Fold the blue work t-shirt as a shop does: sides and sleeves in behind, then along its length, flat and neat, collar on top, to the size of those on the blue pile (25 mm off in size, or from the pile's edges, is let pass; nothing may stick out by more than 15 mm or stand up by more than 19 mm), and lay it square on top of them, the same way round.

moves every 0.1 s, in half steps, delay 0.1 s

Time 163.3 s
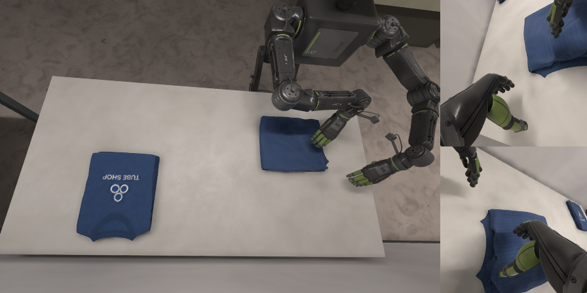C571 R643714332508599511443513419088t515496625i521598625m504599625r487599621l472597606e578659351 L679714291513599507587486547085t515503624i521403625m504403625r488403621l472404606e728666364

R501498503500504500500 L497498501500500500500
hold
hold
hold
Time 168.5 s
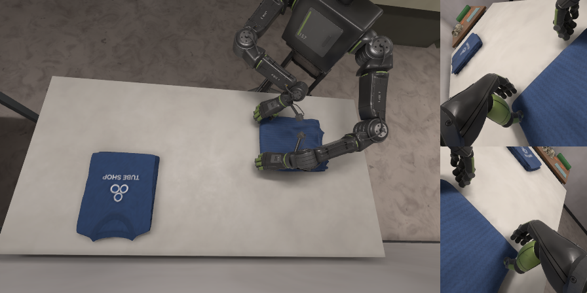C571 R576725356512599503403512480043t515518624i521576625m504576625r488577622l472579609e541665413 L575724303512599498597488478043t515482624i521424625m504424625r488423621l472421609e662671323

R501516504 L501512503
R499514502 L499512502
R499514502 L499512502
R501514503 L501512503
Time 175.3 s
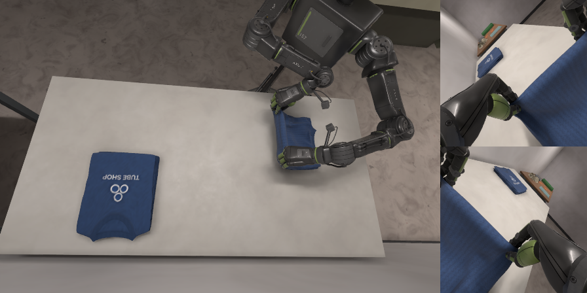C571 R582697356492600498404492473005t515531625i523551626m504552626r487549622l472549610e548646407 L585696302492600501599509485003t514468625i520450625m503449627r488453622l472451609e682663323

R491460501497494508500e501464503 L503458503500494506500
R490462503499494508500e502456505 L503460503500494506500
R490458503497494508500e501446509 L501456504502494507500
R490456505497492508500e498452512 L501458504502492507500
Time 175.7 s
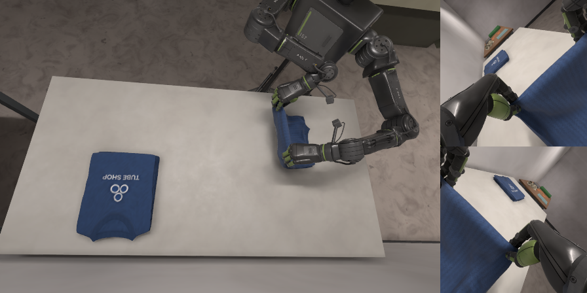C571 R580689356487599496406486469005t516531625i523551626m504552626r487549622l472549610e548636408 L586688303486599501599514490003t514468625i520450625m503449627r488453622l472451609e684660323

R488454504497492508500e495460513 L501454504499492508500
R486454504497492508500e497458514 L502452505499492510500
R484452503495490509500e500448519 L500450506500490511500
R484450503495490509500e497452520 L500450506501490509500
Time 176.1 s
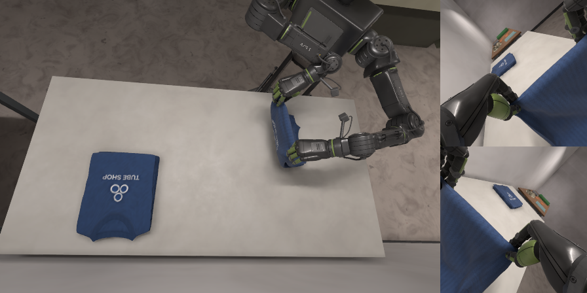C571 R576679356481598492409480463005t516532625i523551626m504552626r487549622l472549610e547625412 L585678303479598500598521497003t514468625i520450625m503449627r488453622l472451609e687658323

R483450505497490509500 L500448506499490508500
R480450503497490509500 L497448508499490510500
R477452505497490509500 L497452508500492511500
R477450505495490509500 L500450506500490511500
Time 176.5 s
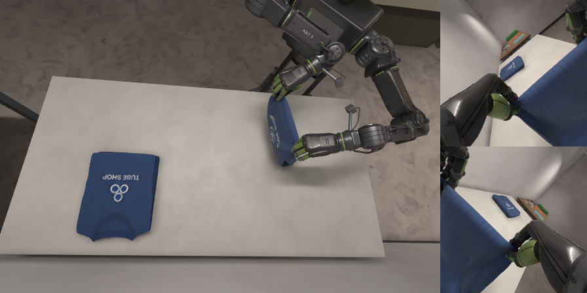C571 R572668356475596488414472457005t516532625i523551626m504552626r487549622l472549610e545618417 L585667304472596499596528504003t514468625i520450625m503449627r488453622l472451609e689655324

R477452505495490509500e493460532 L497450508499488508500
R475452506495490509500e497448539 L497452509499488508500
R471454505495488507500e493448544 L493454513497490508500
R469454504495488507500e490454545 L490454511497488509500
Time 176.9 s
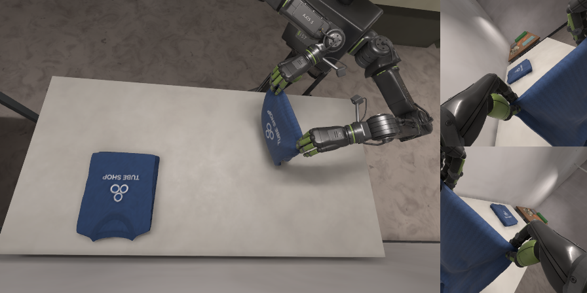C571 R566658356471594482420466451005t516532625i523551626m504552626r487548622l472549610e543608425 L584657305466594495593534512003t513468625i520450625m503449627r488453622l472451609e689653324

R466454505494488506500e484468545 L486454514499488510500
R464456506494488506500e476482543 L486456514499488508500
R462458506495486507500e473490541 L484456516497488508500
R462458506495486507500 L482458515497488508500
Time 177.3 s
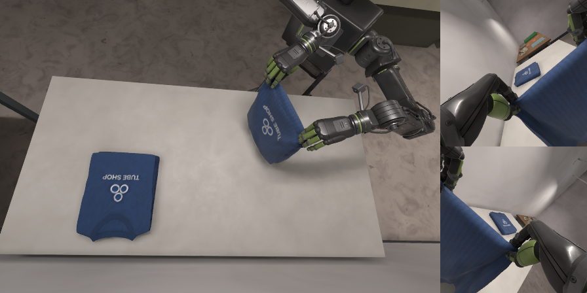C571 R558649356468592476427460445005t516532625i523551626m504552626r487548622l472549610e538603435 L581648307461592491589540520003t513468625i520450625m503449627r488453622l472451609e687650323

R462460506494488506500 L481462517499488508500
R462464506493488508500 L481464519499488508500
R461468508495488507500e468510536 L481468517497488508500
R461470509496488505500m500491496e468516537 L481470519497488508500
